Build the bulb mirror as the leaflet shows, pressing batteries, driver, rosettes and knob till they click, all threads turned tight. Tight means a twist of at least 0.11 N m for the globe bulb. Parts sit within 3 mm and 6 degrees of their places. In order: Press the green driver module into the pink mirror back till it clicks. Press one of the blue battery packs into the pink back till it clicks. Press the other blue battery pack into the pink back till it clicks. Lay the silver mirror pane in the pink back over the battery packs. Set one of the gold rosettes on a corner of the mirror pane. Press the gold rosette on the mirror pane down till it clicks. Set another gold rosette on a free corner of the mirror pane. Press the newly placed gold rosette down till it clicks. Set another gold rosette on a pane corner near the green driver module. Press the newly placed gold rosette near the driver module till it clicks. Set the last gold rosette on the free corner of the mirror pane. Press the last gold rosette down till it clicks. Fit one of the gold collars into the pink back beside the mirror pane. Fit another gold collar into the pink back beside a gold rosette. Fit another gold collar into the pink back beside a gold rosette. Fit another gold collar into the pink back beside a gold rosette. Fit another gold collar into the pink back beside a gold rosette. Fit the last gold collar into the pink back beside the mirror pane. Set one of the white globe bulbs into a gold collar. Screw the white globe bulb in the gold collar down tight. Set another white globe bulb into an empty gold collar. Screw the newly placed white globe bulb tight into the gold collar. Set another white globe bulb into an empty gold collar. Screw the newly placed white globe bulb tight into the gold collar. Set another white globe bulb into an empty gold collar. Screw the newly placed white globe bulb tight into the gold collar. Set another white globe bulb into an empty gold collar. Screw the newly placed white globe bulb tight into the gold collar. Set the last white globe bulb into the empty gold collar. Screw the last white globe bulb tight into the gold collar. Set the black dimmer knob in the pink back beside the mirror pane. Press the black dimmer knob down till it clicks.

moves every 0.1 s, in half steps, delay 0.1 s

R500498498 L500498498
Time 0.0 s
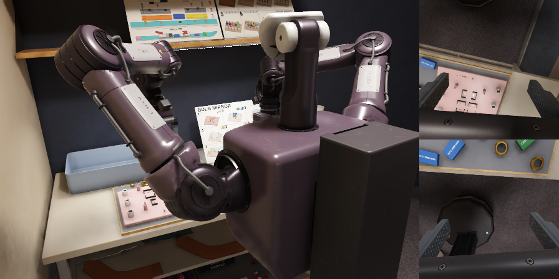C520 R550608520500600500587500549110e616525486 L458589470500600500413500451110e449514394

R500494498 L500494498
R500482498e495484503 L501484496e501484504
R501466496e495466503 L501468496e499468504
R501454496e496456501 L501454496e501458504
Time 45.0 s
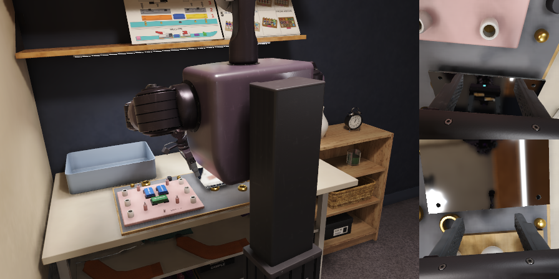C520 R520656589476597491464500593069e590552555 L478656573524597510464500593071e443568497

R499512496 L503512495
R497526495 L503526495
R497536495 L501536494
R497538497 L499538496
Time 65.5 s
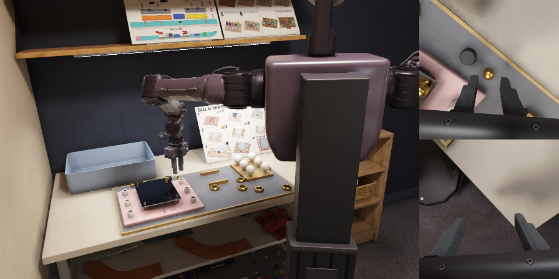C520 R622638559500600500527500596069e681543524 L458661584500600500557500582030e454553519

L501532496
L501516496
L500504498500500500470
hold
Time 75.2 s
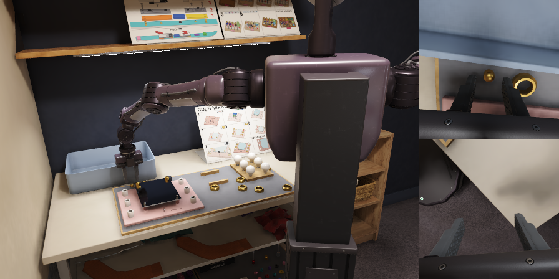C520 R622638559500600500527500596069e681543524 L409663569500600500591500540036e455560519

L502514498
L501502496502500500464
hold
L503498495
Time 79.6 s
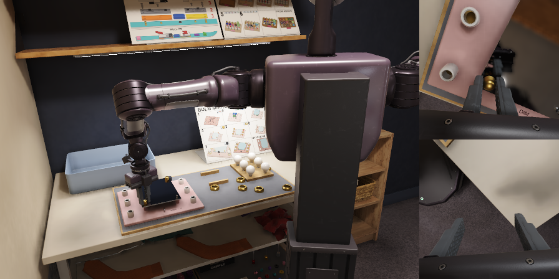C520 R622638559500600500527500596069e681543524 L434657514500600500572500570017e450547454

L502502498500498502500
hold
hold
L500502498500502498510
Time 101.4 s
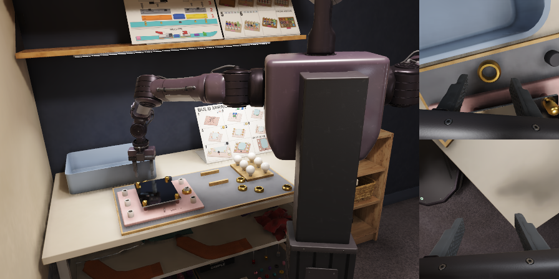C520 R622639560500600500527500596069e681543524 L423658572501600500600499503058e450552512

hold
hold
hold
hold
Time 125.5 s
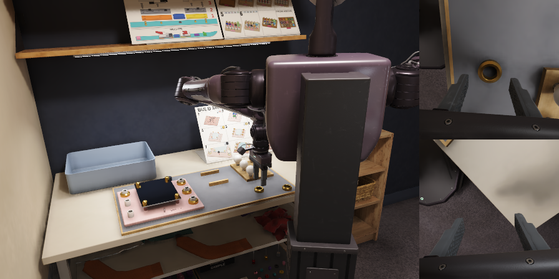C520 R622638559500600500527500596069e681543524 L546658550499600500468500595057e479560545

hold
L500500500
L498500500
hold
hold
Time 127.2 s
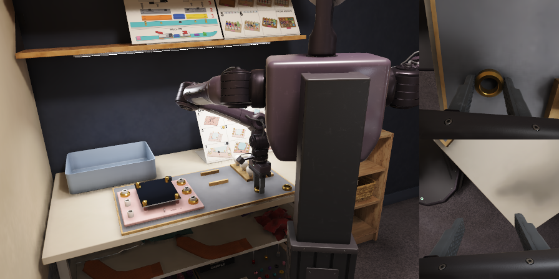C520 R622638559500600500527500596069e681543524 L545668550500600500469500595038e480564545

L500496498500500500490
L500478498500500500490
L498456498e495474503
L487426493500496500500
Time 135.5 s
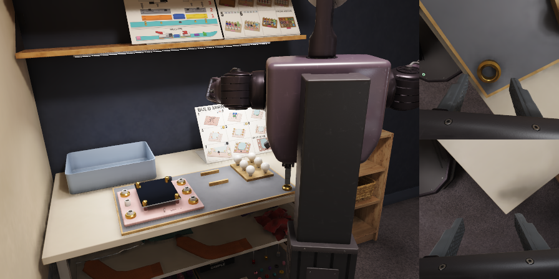C520 R642638566500600500527500596069e689540516 L575658552500600500526500597057e507563556

L497498497
hold
L496500499
hold
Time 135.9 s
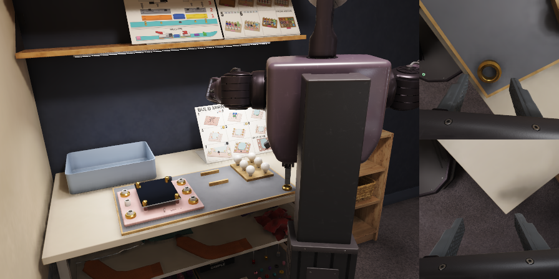C520 R643638566500600500527500596069e689540516 L575658552500600500526500597057e507563556

hold
L498498498
L498508498
L498524498
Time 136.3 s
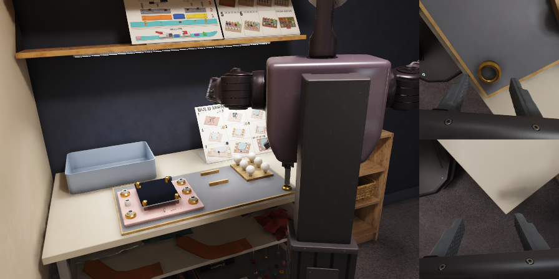C520 R643638566500600500527500596069e689540516 L575658552500600500526500597057e507563556

L498536498
L498538500
L498532500
L498516498
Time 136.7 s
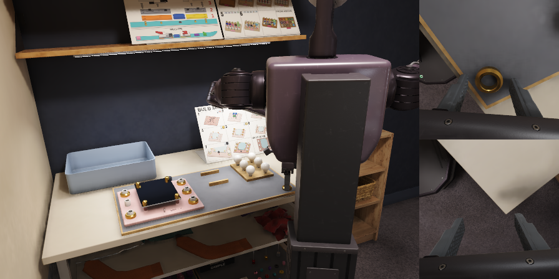C520 R643638566500600500527500596069e689540516 L575666552500600500526500597057e508566555

L498504498500500500460
L498500498500500500460
L498500498500500500460
hold
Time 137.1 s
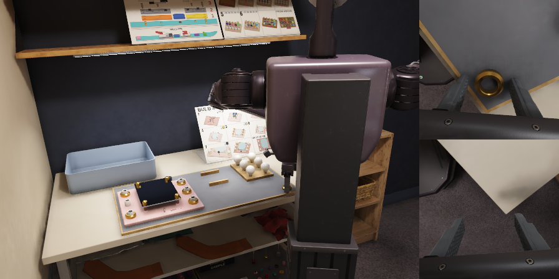C520 R643638566500600500527500596069e689540516 L575668552500600500526500597057e508568555

L498498498500500500460
L498498498500500498461
hold
hold
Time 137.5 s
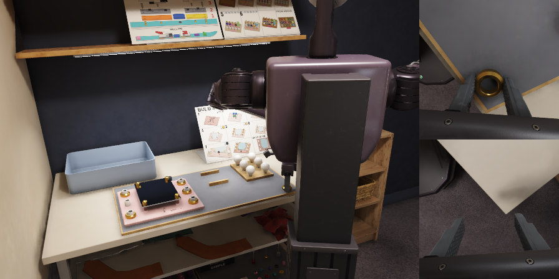C520 R643638566500600500527500596069e689540516 L575668552500600500526500597038e508568555

L498488498
L498468500
L484444497
L459422493e462438504
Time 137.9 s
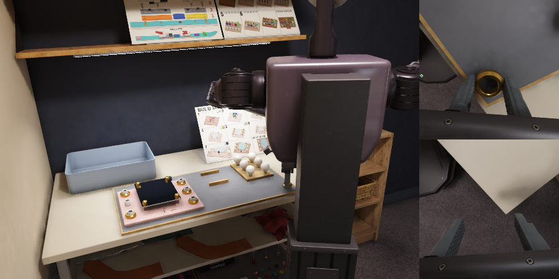C520 R643639566500600500527500596069e689540516 L575663552501600500526500597038e507566555

L427430486500502502500e437428497
L396462479e409456476
L378488478e387478457
L374498479500500500500e380484441
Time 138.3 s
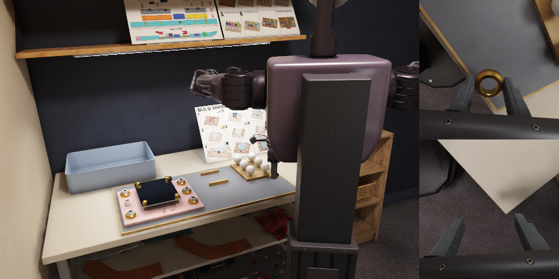C520 R643638566500600500527500596069e689540516 L557652549500600500526500596038e493555553

L376500479e383490425
L378500478e389492410
L378500478500502500500e397494392
L378498478e406494377
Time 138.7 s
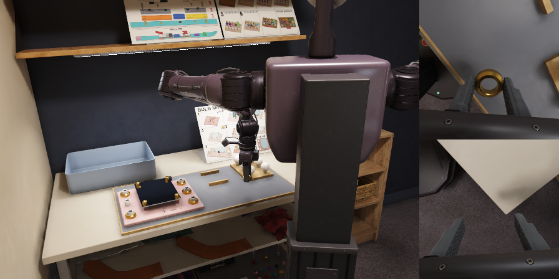C520 R642638566500600500527500596069e689540516 L529652544500600500527500596038e466552536

L378500478
L378500478500500502500
L378498478
L378498479
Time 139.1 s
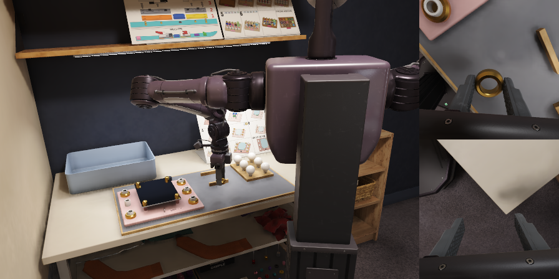C520 R642638566500600500527500596069e689541515 L502652539500600500528500596038e448551505

L378498478500502500500
L378498478
L380500478
L382500478
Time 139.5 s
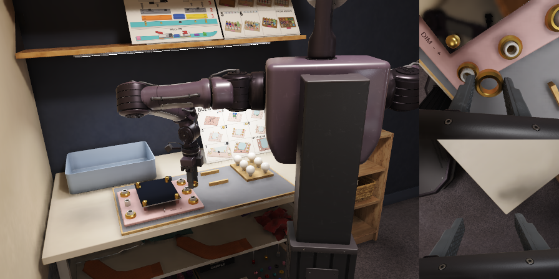C520 R642638566500600500527500596069e689541516 L475651535501600500528500596038e445551477

L380498478502502502500e512498445
L380498478e511502459
L380498478e507500479
L380498478e501496494
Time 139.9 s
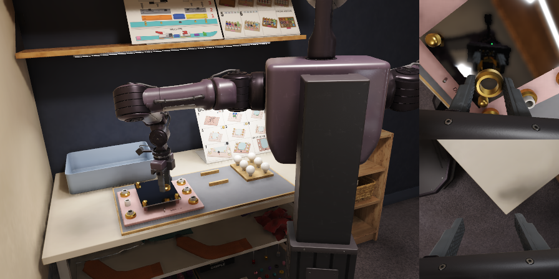C520 R642638566500600500527500596069e689541516 L448652530500600500529500596038e447550464

L382498478500502502500e497496505
L384498479e495494515
L401498483e496500520
L429496487
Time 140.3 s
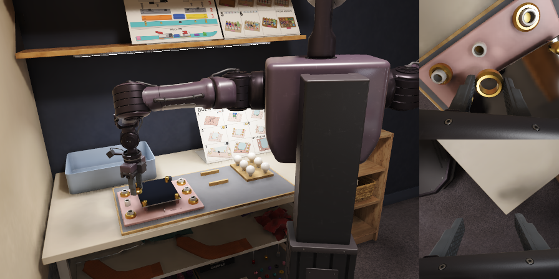C520 R642638566500600500527500596069e689540516 L422652525500600500530500595038e447549464

L461496491
hold
L500498498
hold
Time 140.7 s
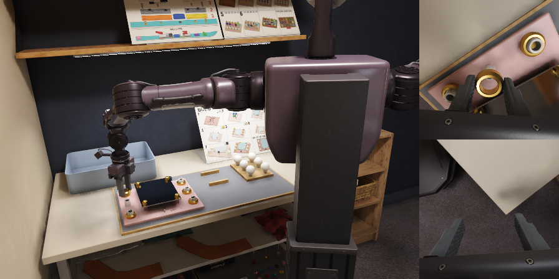C520 R642638566500600500527500596069e689540516 L414651524500600500530500595038e446549466

hold
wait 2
L504498499
hold
hold
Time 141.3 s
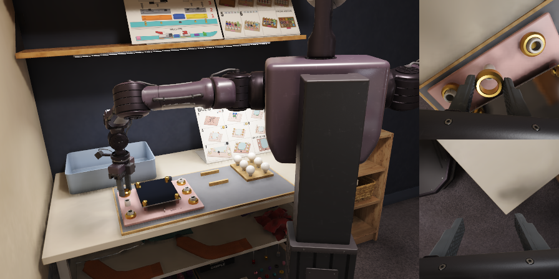C520 R642638566500600500527500596069e689540516 L415652524500600500530500595038e446549466

hold
L503514497
L503532497
L503538497
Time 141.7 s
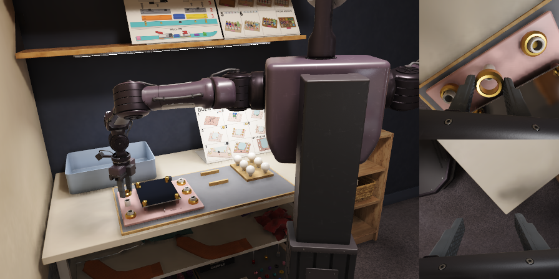C520 R642638566500600500527500596069e689540516 L415654524500600500530500595038e446549466

L500534498
L500526498
L502520498
L503518497
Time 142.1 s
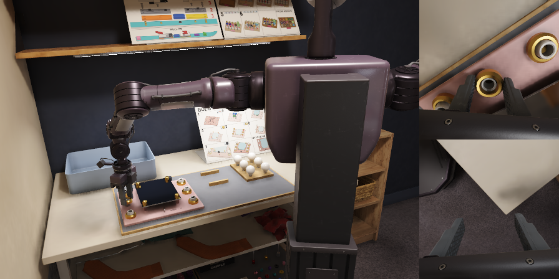C520 R642638566500600500527500596069e689540516 L415661524500600500530500595038e446550470

L502516498
L500510498
hold
hold
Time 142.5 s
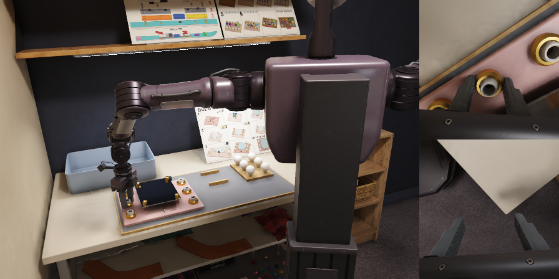C520 R642638566500600500527500596069e689540516 L415664524500600500530500595038e445550472

hold
L501500496500500500512
hold
hold
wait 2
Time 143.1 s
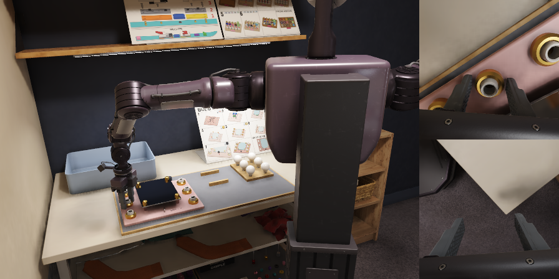C520 R642638566500600500527500596069e689540516 L415665524500600500530500595050e445550472

hold
L502486498
L502464498
L511436505e504496472
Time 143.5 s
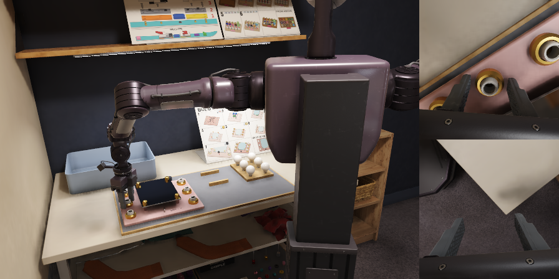C520 R642638566500600500527500596069e689540516 L415663524500600500530500595050e445550472

L526408512e506498462
L553414528
L584450545
L606482560
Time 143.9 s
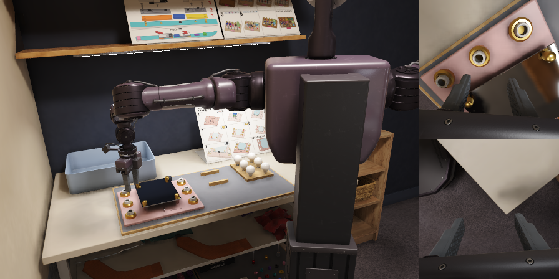C520 R642638565500600500527500596069e689540516 L423646529500600500530500595050e447549464

L613496565
L613500565
L613502562
L614502560
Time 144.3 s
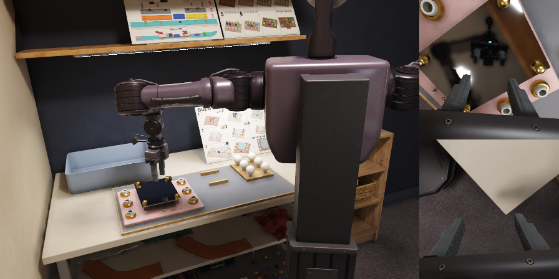C520 R642638566500600500527500596069e689540516 L447646544499600500530500595050e445549473

L612502561
L611500563500500498497
L611500563
L612502561
